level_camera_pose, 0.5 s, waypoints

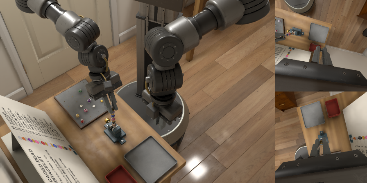R -91 872 630, 24 91 -32, -79 -1 -61, 11. L 63 768 500, -1 100 0, 67 1 -74, 11. Base. Camera 1045, 0 78 63, 100 0 0
R477718407524591468421499439011 L516692375499600500567501426011 B500500500

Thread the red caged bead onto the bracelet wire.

R476718409524591468421499439025 L516692375500600500567501426000
